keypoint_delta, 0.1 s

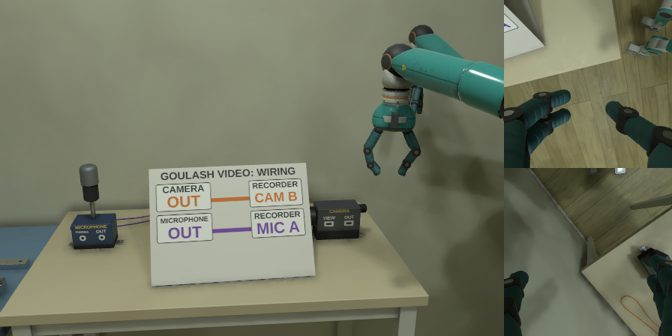R 507 344 1595, 0 100 0, -50 0 -87, 126, tips 0 -75 146, 12 74 147, -12 74 147. L 303 358 1092, -1 100 0, 98 1 -22, 37, tips 0 28 145, 12 -27 146, -12 -27 146. Base. Camera 687, 0 31 95, 100 1 0

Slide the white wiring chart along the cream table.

R500500500 L500500500504500499496500501t500500500i500500500m500500500 B499526480
